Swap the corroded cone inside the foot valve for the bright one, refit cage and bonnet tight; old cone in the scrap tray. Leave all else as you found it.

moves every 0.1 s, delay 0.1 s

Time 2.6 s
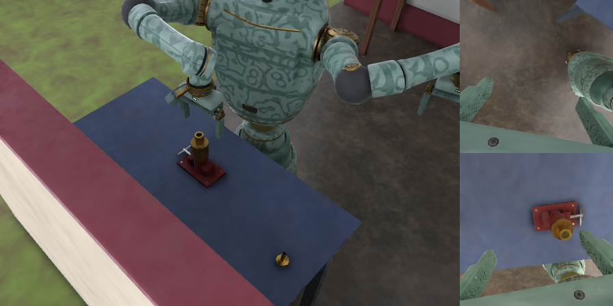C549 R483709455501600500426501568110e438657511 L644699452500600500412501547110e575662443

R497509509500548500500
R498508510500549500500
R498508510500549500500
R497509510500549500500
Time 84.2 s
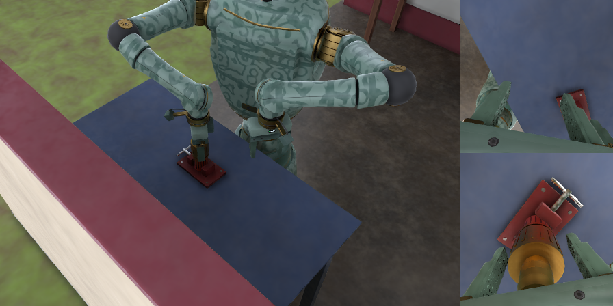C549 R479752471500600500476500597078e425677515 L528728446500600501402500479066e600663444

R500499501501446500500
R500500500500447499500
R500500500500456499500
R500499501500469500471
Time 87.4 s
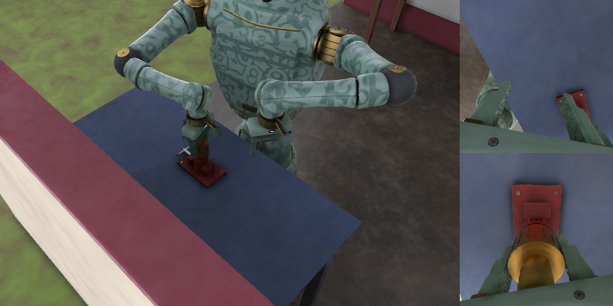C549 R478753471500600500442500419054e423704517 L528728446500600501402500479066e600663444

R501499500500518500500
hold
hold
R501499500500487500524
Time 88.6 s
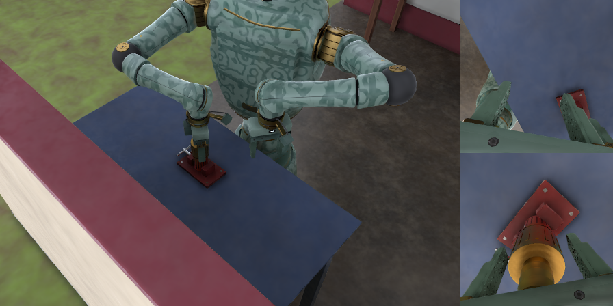C549 R479753471500600500536500407078e423696517 L528728446500600501402500479066e600663444

R500499501500445500500
R500500501501446500500
R500500501501446500500
R500499500500446499500
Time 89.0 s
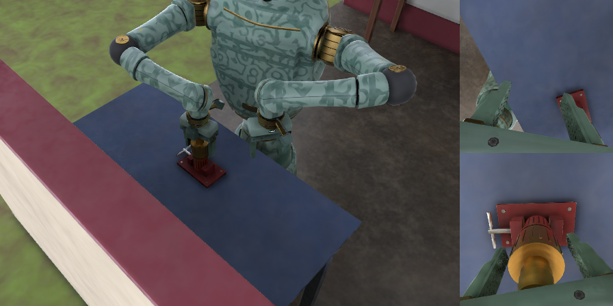C549 R479753471500600500589500455078e423691516 L528728446500600501402500479066e600663444

R500499500500446499500
R500499501500446500500
R500499501500445500500
R500499501500445500500
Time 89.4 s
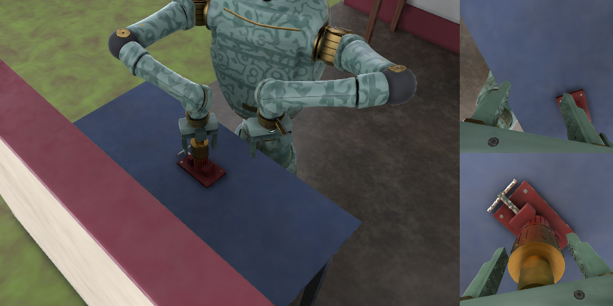C549 R479753471500600500589500545078e423683515 L528728446500600501402500479066e600663444

R500500500500446499500
R500500500501446499500
R500499501501446500500
R500499501500446500500
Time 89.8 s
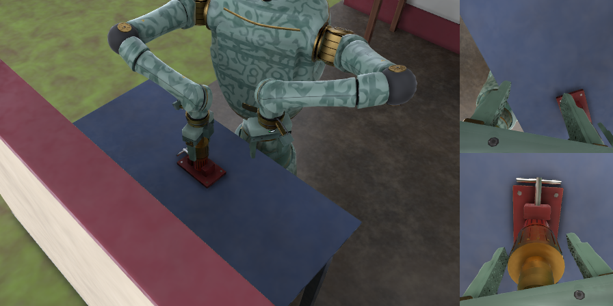C549 R479753471500600500537500593078e424680515 L528728446500600501402500479066e600663444

R500499500500445499500
R500500500500445499500
R500499500500446500500
R500499501500446500500
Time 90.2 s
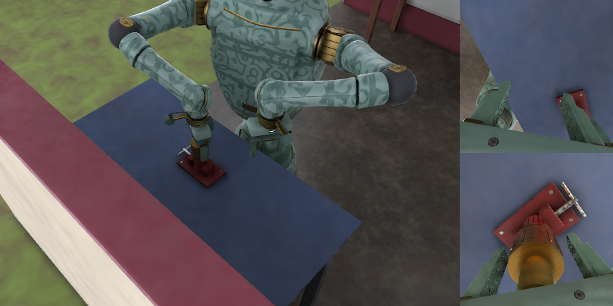C549 R479753471500600500456500590078e425675514 L528728446500600501402500479066e600663444

R501499501500447500500e502497499
R500500501500456500500
R500500500501469500470
R500499500500495500500
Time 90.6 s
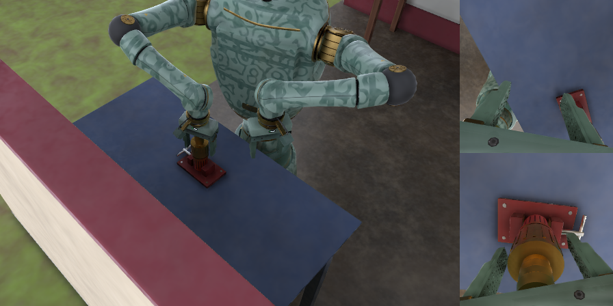C549 R479753471500600500406500535078e426673514 L528728446500600501402500479066e600663444

R500500500500520500500
R500500501500539500500
R500500501500550500500
R500500501500554501500
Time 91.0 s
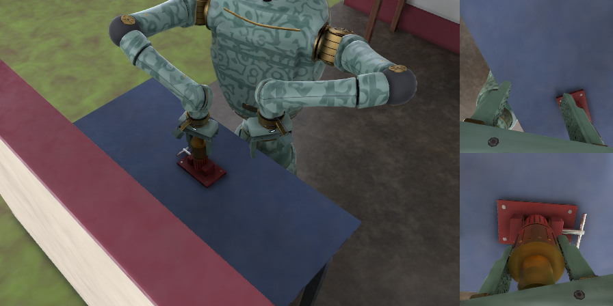C549 R479753471500600500415500553055e426674514 L528728446500600501402500479066e600663444

R500500501500555501500
R500500501500555501500
R500500501500554501500
R500500501500554501500
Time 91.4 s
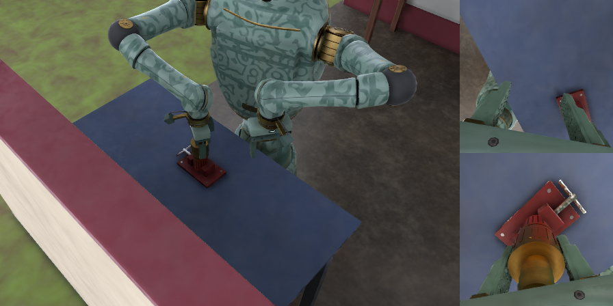C549 R479753471500600500482500598055e425678515 L528728446500600501402500479066e600663444

R500500501500555501500
R500500501500555500500
R500500501500554500500
R500500501500554500500
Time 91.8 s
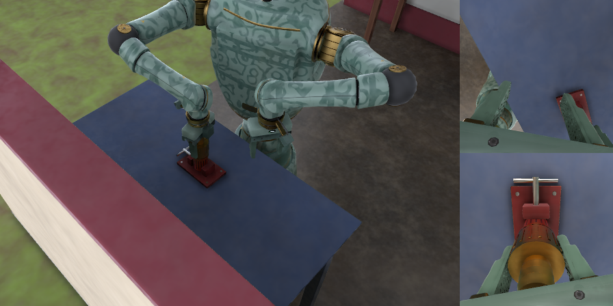C549 R479753471500600500561500580055e424682515 L528728446500600501402500479066e600663444

R500500501500555501500
R500500501500555501500
R500500501500554501500
R500500501500554501500
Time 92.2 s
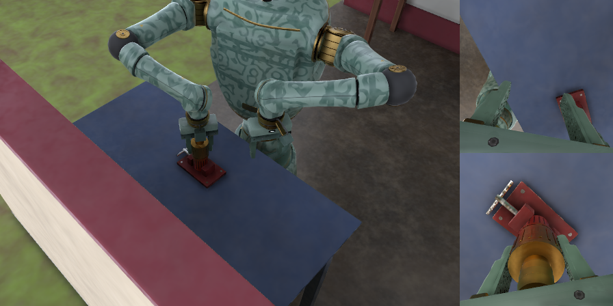C549 R479753471500600500600500509055e423687516 L528728446500600501402500479066e600663444

R500500501500554501500
R500500501500554501500
R501500501500555501500
R501500501500554501500
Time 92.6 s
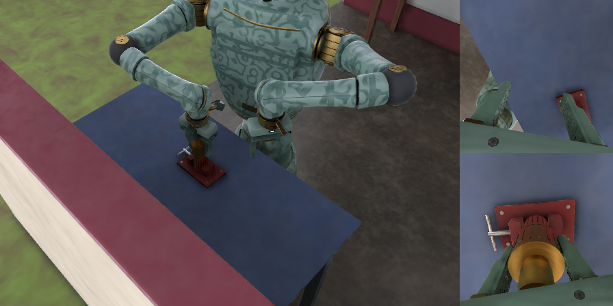C549 R479753471501600500574499433055e422693516 L528728446500600501402500479066e600663444

R501499501500554501500
R501499501500555501500e503518501
R501499501500555501500
R501499501500554500500
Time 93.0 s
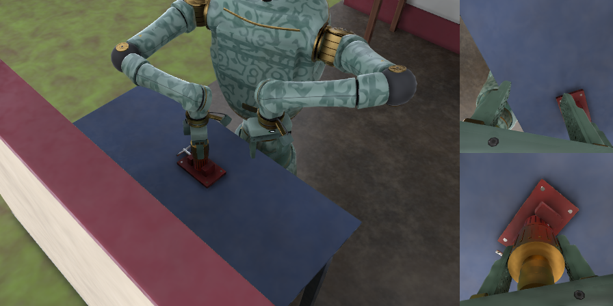C549 R478753471500600499500499400055e423700517 L528728446500600501402500479066e600663444

R501499501500552500500
R501499501500544500500
R501499500500533500500
R501499500500518500500
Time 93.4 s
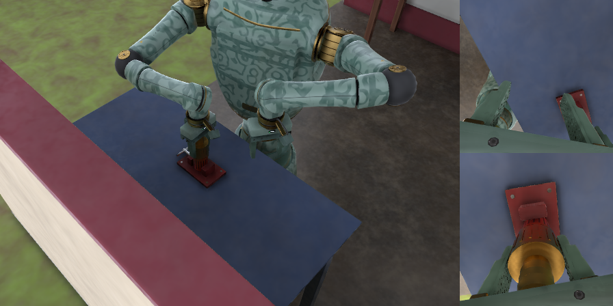C549 R478753471500600500431500428055e424706518 L528728446500600501402500479066e600663444

hold
hold
R501499501500487500523
R501499501500473500500
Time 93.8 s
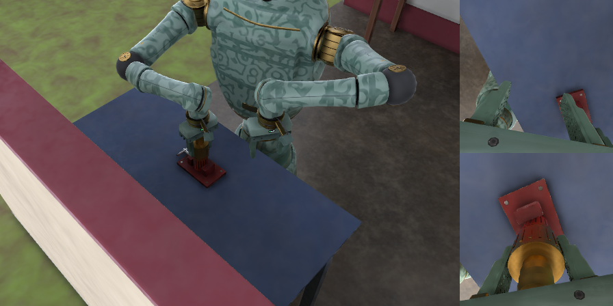C549 R478753471500600500420500440055e424708518 L528728446500600501402500479066e600663444

R501500500500460500500
R500500500500451500500
R499499501501448500500
R500499501501447500500
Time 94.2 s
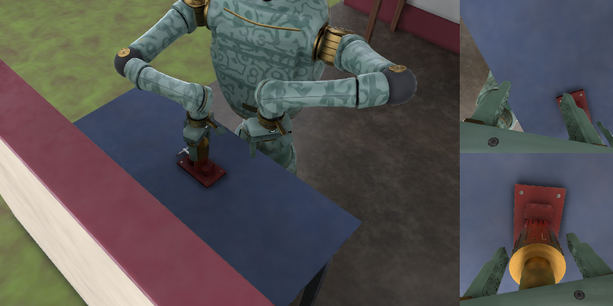C549 R479754471500600500465500406078e423702517 L528728446500600501402500479066e600663444

R500499500500446499500
R500499500500446499500
R500499501500447500500
R500500501500447500500
